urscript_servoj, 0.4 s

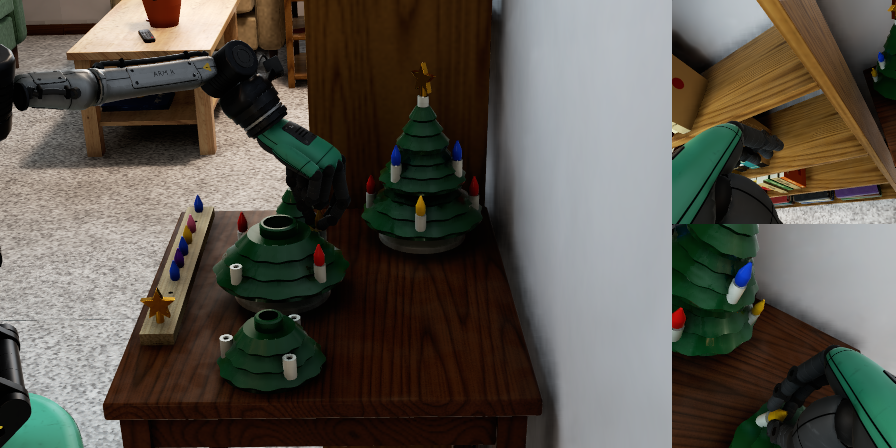R joints 62 72 -64 100 42 -70 75, 551 -427 83, 1 1 -100, 76 -64 0, 4, tips 15 37 124, 24 57 125, 7 57 125, -10 43 56, -22 42 51. L joints 109 11 -79 96 65 -98 80, 490 -84 323, 0 0 -100, -100 0 0, 96, tips 15 12 123, 21 -106 124, 4 -106 125, -13 -107 122, -28 -104 102. Torso joints 222. Camera 169 -1526 605, 31 85 -42, 93 -36 -3
servoj([1.0761, 1.2513, -1.1102, 1.7402, 0.7278, -1.2131, 1.3163]) # right
rq_move(243) # right
set_thumb([0.015, 0.037, 0.124]) # right
set_index([0.024, 0.057, 0.125]) # right
set_middle([0.007, 0.057, 0.125]) # right
set_ring([-0.010, 0.043, 0.056]) # right
set_little([-0.022, 0.042, 0.051]) # right
servoj([1.9106, 0.1922, -1.3748, 1.6680, 1.1317, -1.7055, 1.4018]) # left
rq_move(0) # left
set_thumb([0.015, 0.012, 0.123]) # left
set_index([0.021, -0.106, 0.124]) # left
set_middle([0.004, -0.106, 0.125]) # left
set_ring([-0.013, -0.107, 0.122]) # left
set_little([-0.028, -0.104, 0.102]) # left
set_torso([0.222])

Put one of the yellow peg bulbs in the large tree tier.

servoj([1.0810, 1.2554, -1.1041, 1.7467, 0.7349, -1.2228, 1.3105]) # right
rq_move(229) # right
set_thumb([0.015, 0.034, 0.124]) # right
set_index([0.024, 0.060, 0.125]) # right
set_middle([0.007, 0.060, 0.125]) # right
set_little([-0.021, 0.041, 0.052]) # right
